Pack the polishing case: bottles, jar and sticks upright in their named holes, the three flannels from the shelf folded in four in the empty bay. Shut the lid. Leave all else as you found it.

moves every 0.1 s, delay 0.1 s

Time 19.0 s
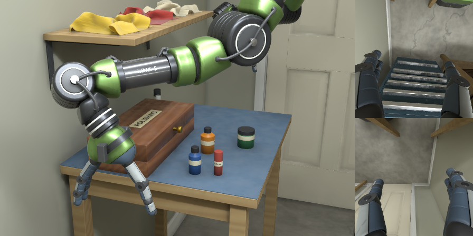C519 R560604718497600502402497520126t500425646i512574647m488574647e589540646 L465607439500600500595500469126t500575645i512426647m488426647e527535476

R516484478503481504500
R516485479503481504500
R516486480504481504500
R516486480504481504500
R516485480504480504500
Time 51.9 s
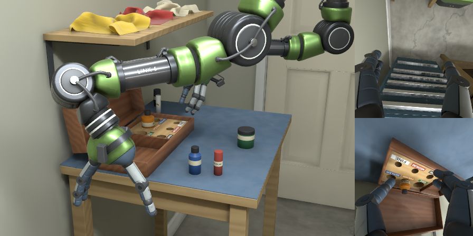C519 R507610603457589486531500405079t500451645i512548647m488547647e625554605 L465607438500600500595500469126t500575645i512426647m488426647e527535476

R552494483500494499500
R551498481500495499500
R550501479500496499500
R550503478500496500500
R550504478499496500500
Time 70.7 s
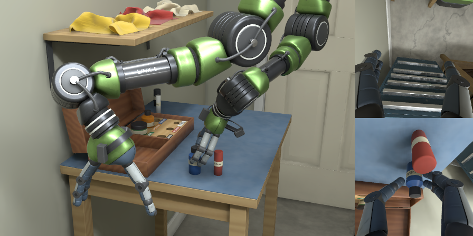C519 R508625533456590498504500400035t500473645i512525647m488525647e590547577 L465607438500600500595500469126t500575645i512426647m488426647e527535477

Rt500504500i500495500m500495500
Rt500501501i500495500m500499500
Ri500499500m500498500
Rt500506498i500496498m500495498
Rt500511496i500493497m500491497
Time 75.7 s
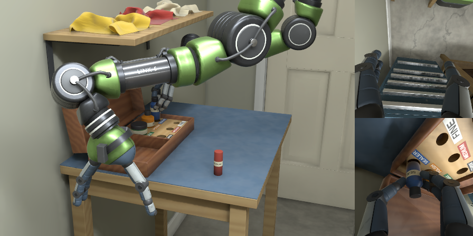C519 R477616622461590480545500411027t500477645i512520646m488522647e591551607 L465607438500600500595500469126t500575645i512426647m488426647e527535476

R501503500
R502504500
R502505501m500488496
R502505501
R501505501
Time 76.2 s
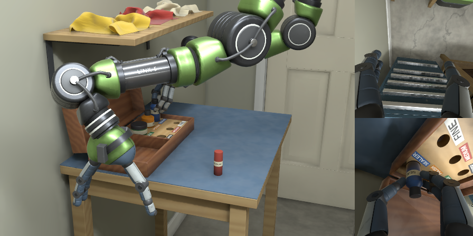C519 R477619622461590480545500411026t500477645i512520646m488521647e591551607 L465607438500600500595500469126t500575645i512426647m488426647e527535476

R501505501
R501505500
R502505500
R502505500
R501504501
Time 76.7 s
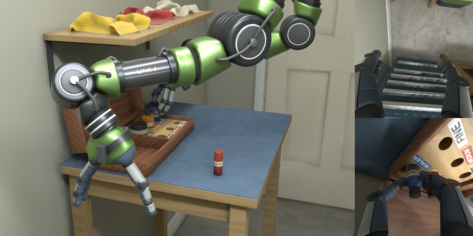C519 R477621622461590480545500411026t500477645i512520646m488521647e591551607 L465607438500600500595500469126t500575645i512426647m488426647e527535476

R501504501
R501504501
R501504500
R501503500
R501503500
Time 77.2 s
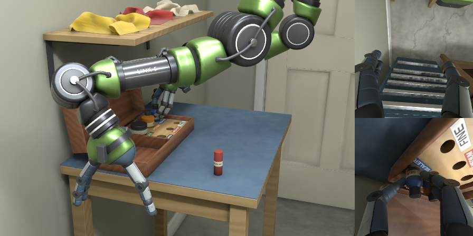C519 R477623622461590480545500411026t500477645i512520646m488521647e590551607 L465607438500600500595500469126t500575645i512426647m488426647e527535476

R501503501
R501503501
R501502501
R502502501
R501499501
hold
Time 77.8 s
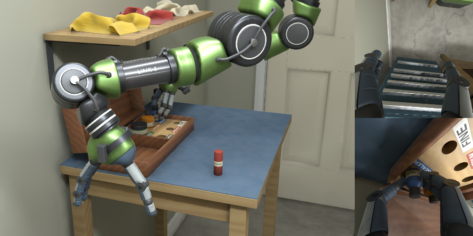C519 R476624622461590480545500411026t500477645i512520646m488521646e589551607 L465607438500600500595500469126t500575645i512426647m488426647e527535476

hold
hold
R502499500
hold
Rt500508498i500494499m500492498
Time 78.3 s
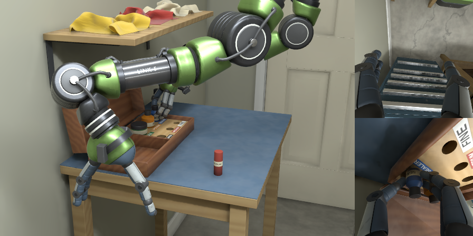C519 R476624622461590480545500411026t500477645i512520646m488521647e589551607 L465607438500600500595500469126t500575645i512426647m488426647e527535476

Rt500502499i500498499m500498499
Rt500499500i500501500m500501500
Rt500498500i500502500m500502500
Rt500497500i500503500m500503500
Rt500496500i500505500m500505500
Rt500494500i500508500m500507500
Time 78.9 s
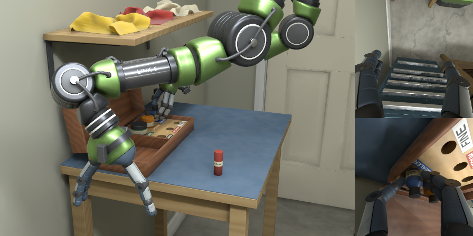C519 R477624622461590480545500411033t500474645i512523646m488524647e590551607 L465607438500600500595500469126t500575645i512426647m488426647e527535476

Rt500496500
hold
Rt500498501
hold
hold
R506491503
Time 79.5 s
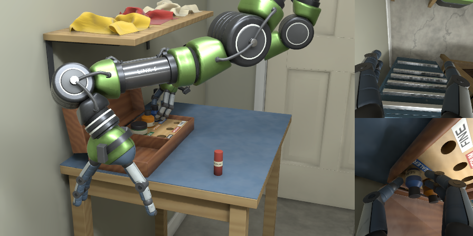C519 R477624622461590480545500411044t500469646i512530647m488531647e590551607 L465607438500600500595500469126t500575645i512426647m488426647e527535476

R512482506t500498500
R524478513t500499500
R532480519500502500500
R531487528500507499500t500501500
R524492533500513499500
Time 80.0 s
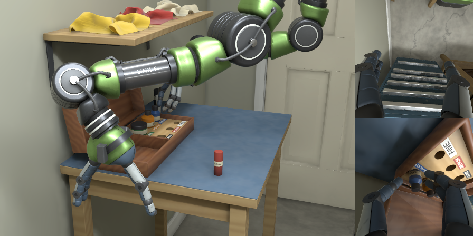C519 R486617628460590481543500410045t500468646i512530647m488531647e599553607 L465607438500600500595500469126t500575645i512426647m488426647e527535476

R517496536501517499500
R513498537501519498500
R510498536501519498500
R509498537501519498500
R507498538501520498500
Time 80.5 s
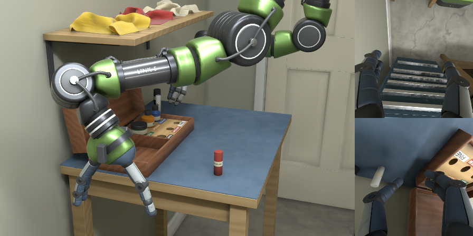C519 R491616644459591493517500402045t500468646i512530647m488531647e600553608 L465607438500600500595500469126t500575645i512426647m488426647e527535476

R503499539501520498500
R496499539500518499500
R490500538500516499500
R488500533500513499500
R490500526500510499500
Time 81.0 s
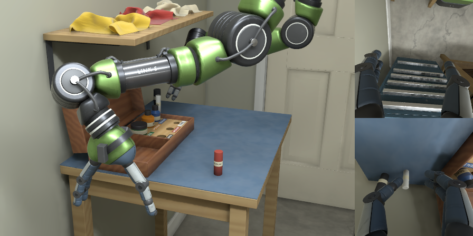C519 R488616660460592503491500400045t500468646i512530647m488531647e590551612 L465607438500600500595500469126t500575645i512426647m488426647e527535476

R495500516500506499500
hold
R500499502
hold
hold
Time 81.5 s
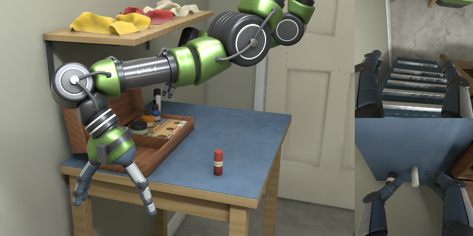C519 R487616664461592505486500401045t500468646i512530647m488531647e586549614 L465607438500600500595500469126t500575645i512426647m488426647e527535476

hold
hold
hold
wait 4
R491505502t500504500i500497500m500496500
R481510503t500503499i500498499m500498499
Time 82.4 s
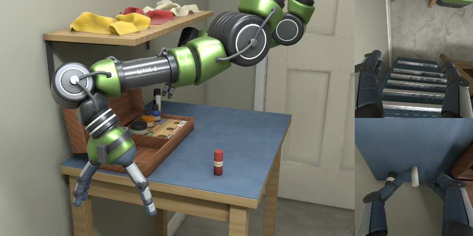C519 R486616664462592505486500401044t500469646i512530647m488530647e585549614 L465607438500600500595500469126t500575645i512426647m488426647e527535476

R474516504t500507498i500495499m500494499
R476519503t500502500i500499500m500499500
R484514502t500505499i500497500m500496500
Rt500499501i500499501m500500501
hold
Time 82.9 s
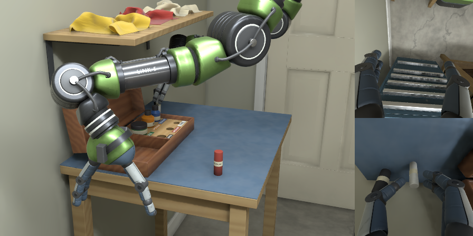C519 R477623665462592505486500401033t500475645i512526646m488525646e574544618 L465607438500600500595500469126t500575645i512426647m488426647e527535476

hold
hold
hold
Rt500505500i500495500m500494500
hold
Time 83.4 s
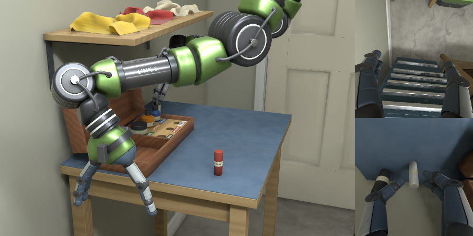C519 R477623665461592505486500401034t500474646i512525647m488525647e574544618 L465607438500600500595500469126t500575645i512426647m488426647e527535476

Rt500505500i500495500m500494500
Rt500505500i500495500m500494500
Rt500505500i500495500m500494500
Rt500505500i500495500m500494500
Rt500505500i500495500m500494500
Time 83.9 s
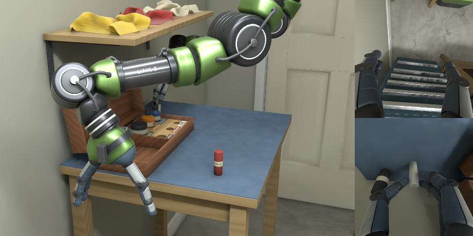C519 R477623665461592505486500401017t500482646i512517647m488516647e574544618 L465607438500600500595500469126t500575645i512426647m488426647e527535476

Rt500505500i500495500m500494500
Rt500501500i500495500m500498499
Rt500502499i500498499m500497498
Rt500506498i500497499m500495498
Rt500509496i500495497m500493497
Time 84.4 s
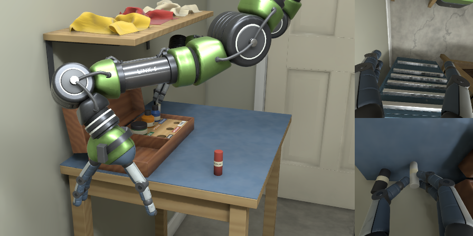C519 R477623665462592505486500401012t500484646i512514647m488513647e574544618 L465607438500600500595500469126t500575645i512426647m488426647e527535476

Rt500507497i500496498m500494498
hold
hold
Rt500506498
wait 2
R507492498t500507498i500494498m500493498
R514484493500499500500
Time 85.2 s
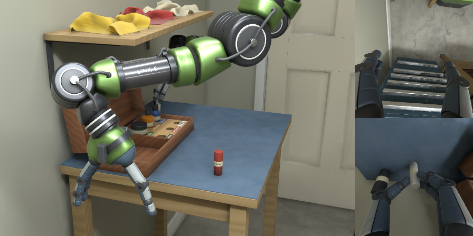C519 R477622665461592505486500401011t500485645i512514646m488513647e575544618 L465607438500600500595500469126t500575645i512426647m488426647e527535476

R523481484500496500500
R529481475500494500500t500508497m500492497
R534484469500492500500i500494498
R535485467500491500500t500509497i500493498m500491497
R535487466500491500500t500509496
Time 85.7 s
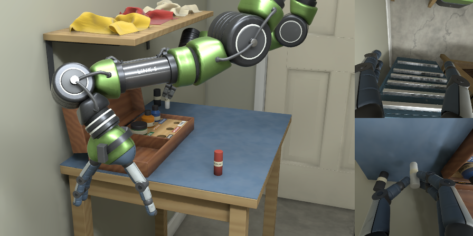C519 R489615655461592502495500400011t500485645i512513646m488513647e592551611 L465607438500600500595500469126t500575645i512426647m488426647e527535476

R534487466500491500500
R530488464500490500500i500493497
R525489462500490500500
R514492457500490500500
R503494454499490500500
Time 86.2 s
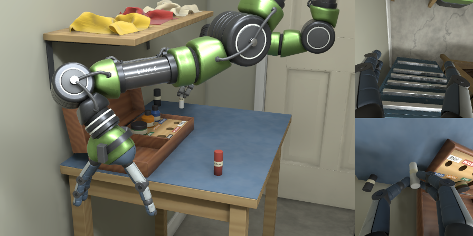C519 R501610638461592497509501400010t500486645i512513646m488513647e609554605 L465607438500600500595500469126t500575645i512426647m488426647e527535476

R495496453499490500500
R491498453499491500500
R489502457499494500500
R488506462
R491511474
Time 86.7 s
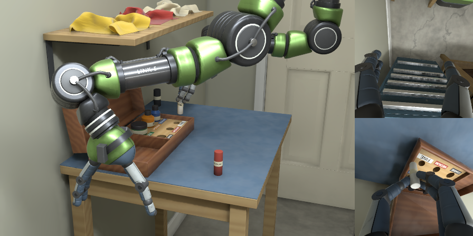C519 R497610619462592493520500402010t500486645i512513646m488513647e608554604 L465607438500600500595500469126t500575645i512426647m488426647e527535476

R495514484500499501500
R499512494
hold
hold
hold
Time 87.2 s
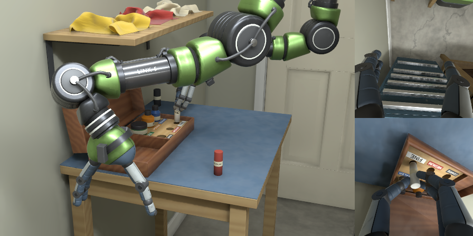C519 R496614614462592492521501402010t500486645i512513646m488513647e607554603 L465607438500600500595500469126t500575645i512426647m488426647e527535476

hold
R501499500
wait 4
R501500501
R500501501
R500502501
R500503500
R501505500
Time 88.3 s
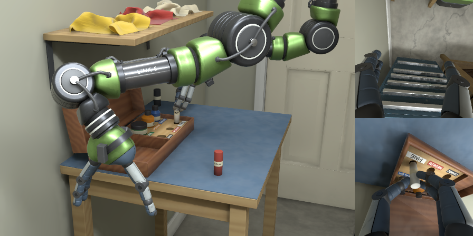C519 R495615614462592492521501402010t500486645i512513646m488513647e607554603 L465607438500600500595500469126t500575645i512426647m488426647e527535476

R501505500
R502505501
R501505501
R502505501
R501505500
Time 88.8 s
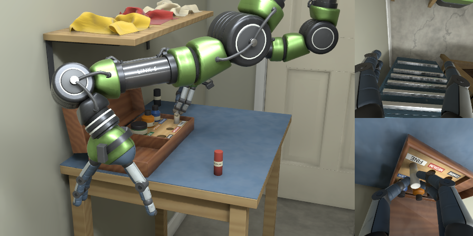C519 R495617614462592492521501402010t500486645i512513646m488513647e606554603 L465607438500600500595500469126t500575645i512426647m488426647e527535476

R501505500
R501505500
R501505501
R502505501
R502505501
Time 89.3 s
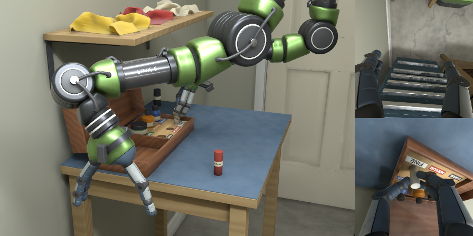C519 R495620614462592492521501402010t500486645i512513646m488513647e606554603 L465607438500600500595500469126t500575645i512426647m488426647e527535476

R502504501
R501504500
R501503500
R501503500
R502503501
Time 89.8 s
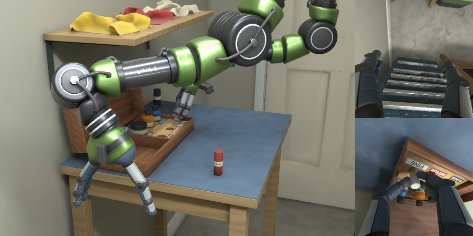C519 R495621614461592492521501402010t500486645i512513646m488513647e606554603 L465607438500600500595500469126t500575645i512426647m488426647e527535476

R501499501
hold
hold
Rt500508497m500491496
hold
hold
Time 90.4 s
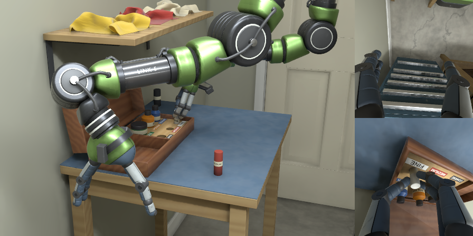C519 R495621614462592492521501402010t500485645i512513646m488513647e605554603 L465607438500600500595500469126t500575645i512426647m488426647e527535476

R502500500t500507498m500492497
Rt500503499i500497499m500496499
Rt500499500i500501500m500501500
Rt500499500i500502500m500502500
Rt500498500i500503500m500503500
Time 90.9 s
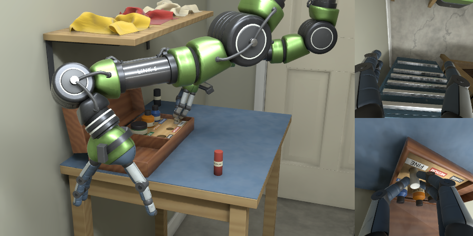C519 R495621614462592492521501402013t500484645i512514646m488514647e606554603 L465607438500600500595500469126t500575645i512426647m488426647e527535476

Rt500496500i500504500m500504500
Rt500490500i500510500m500512500
Rt500492500m500510500
hold
hold
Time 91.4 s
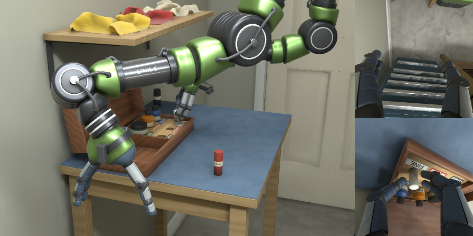C519 R495621614462592492521501402033t500475645i512524646m488525647e606554603 L465607438500600500595500469126t500575645i512426647m488426647e527535476

hold
hold
R502497501t500499500i500501500
R506489502t500493500i500507500m500506499
R510480504
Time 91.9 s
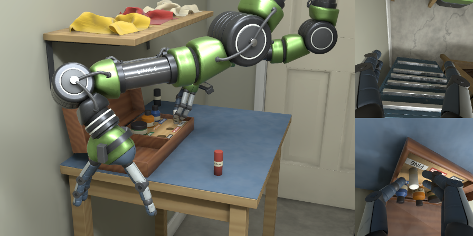C519 R496620614462592492521500402037t500472645i512527646m488527647e606554603 L465607438500600500595500469126t500575645i512426647m488426647e527535476

R516476515m500505500
R519478528
R518486541500501500500
R514494548500503501500m500501500
R507500552500505502500
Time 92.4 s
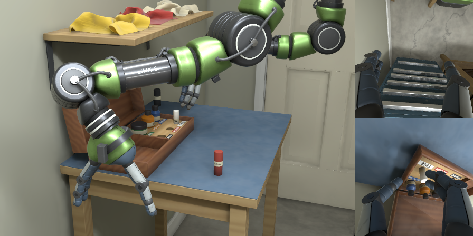C519 R502613627461592493520500402047t500467645i512532646m488532647e613554604 L465607438500600500595500469126t500575645i512426647m488426647e527535476

R502503554499507503500
R498504555500508503500
R497504554500508503500
R497505554500508503500
R497504554500508504500
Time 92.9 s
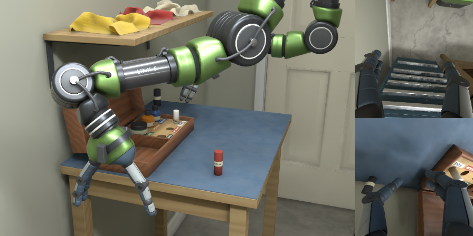C519 R501615650457590496509500400047t500467645i512532646m488532647e608554606 L465607438500600500595500469126t500575645i512426647m488426647e527535476

R497505554500508504500
R494504554500508503500
R487504551500507502500
R480503548500505502500
R476503544501504501500
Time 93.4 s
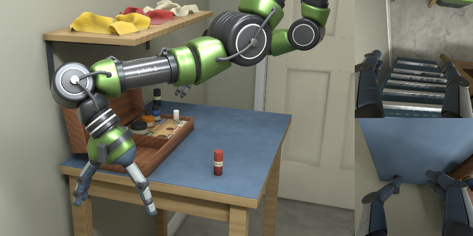C519 R496617672453588500499499400047t500467645i512532646m488532647e597552614 L465607438500600500595500469126t500575645i512426647m488426647e527535476

R477503539501504501500
R481502532
R485501525500502501500
R491500515
hold
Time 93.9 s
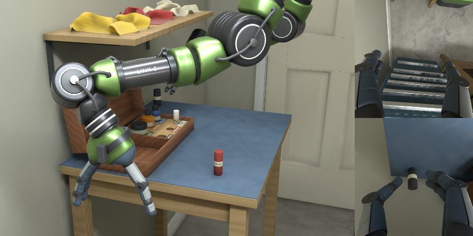C519 R487618686452588502495499400047t500467645i512532646m488532647e584547623 L465607438500600500595500469126t500575645i512426647m488426647e527535476

hold
hold
hold
R501499501
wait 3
R496501500t500502500i500498500m500498500
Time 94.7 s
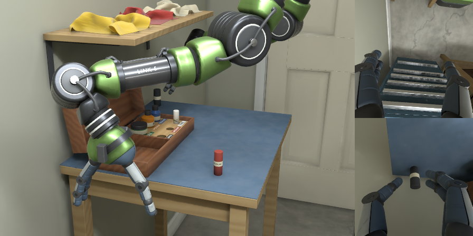C519 R487618686452588502495500400047t500467645i512532646m488532647e584547623 L465607438500600500595500469126t500575645i512426647m488426647e527535476

R491502501t500503500m500497500
R484504501t500501500m500498500
R480506502t500503500i500497500m500497500
R479507502t500500501i500500501m500499500
R481507501t500499500m500501500
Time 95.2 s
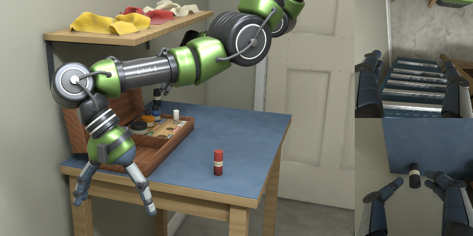C519 R480620687452588502495500400042t500470645i512529647m488529647e577543626 L465607438500600500595500469126t500575645i512426647m488426647e527535476

R486507501t500499500i500501500m500501500
R490506501
R495503501
hold
hold
